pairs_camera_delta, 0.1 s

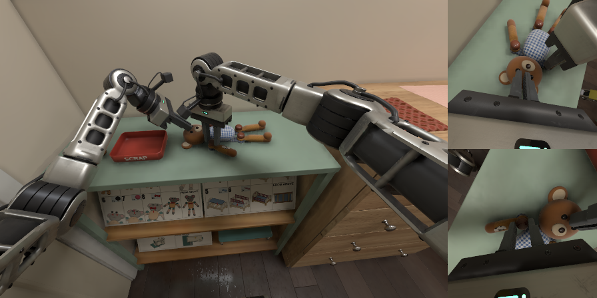R -37 -31 528, 0 74 67, -87 -33 36, 25. L -120 -76 549, 62 38 68, 35 64 -68, 5. Base. Camera 372, 0 -74 -68

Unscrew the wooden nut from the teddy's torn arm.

R: position x=+0 y=+0 z=+1 rotation rx=+0.0 ry=-18.1 rz=-16.6 grip=-6 | L: position x=+0 y=+9 z=+8 rotation rx=-0.7 ry=-0.6 rz=+0.6 grip=+2 | base forward=+0 left=+0 turn_left=+0.0
